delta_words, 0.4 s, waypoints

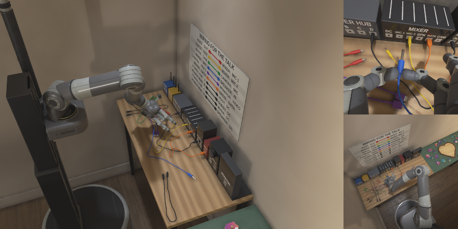R -52 1273 1501, 65 74 17, 34 -9 -93, 5, tips 0 -16 159, 30 94 176, 0 12 159, -30 95 176. Base. Camera 1382, -1 64 77, 100 1 0

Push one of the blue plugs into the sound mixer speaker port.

R right 68 down 55 near 29 tipaway 2 cw 4 tipright 5 close 5t500518486i500500500m500477486r500499500 B500500500
